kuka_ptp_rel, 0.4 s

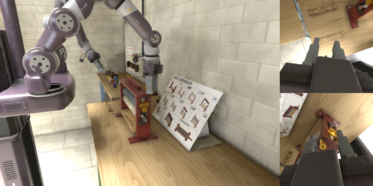R joints -1 35 -2 102 0 44 43, 487 -182 269, 1 0 -100, -68 -73 -1, 50. L joints 58 14 19 118 56 41 -132, 335 404 276, 49 -25 -84, -45 -89 1, 34. Torso joints 792. Base. Camera 185 -898 499, 31 90 -30, 95 -32 -1

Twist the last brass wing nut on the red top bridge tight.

R: PTP_REL {A1 2.65, A2 -3.96, A3 1.52, A4 5.30, A5 0.07, A6 -2.94, A7 -6.27}
L: PTP_REL {A1 0.13, A2 -0.07, A3 0.02, A4 0.06, A5 -0.01, A6 0.06, A7 -0.11}
